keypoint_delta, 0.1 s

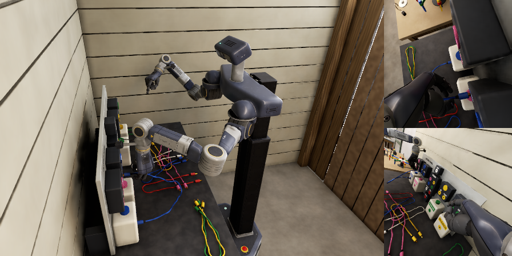R -233 681 1603, -4 94 -34, -60 -30 -74, 0, tips 33 78 94, 29 110 121, 6 41 64, -10 38 59, -22 37 54. L -231 775 926, -42 79 45, -44 -61 66, 12, tips 16 -36 123, 23 -63 125, 6 -61 124, -10 -40 65, -22 -39 59. Base. Camera 1014, 1 51 86, 100 -2 0

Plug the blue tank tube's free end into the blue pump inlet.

Rt500500501i500500500m500500500r500500500l500500500 L491506502501502497497496503t500494498i500504499m500504499r500500501l500500501 B500500500
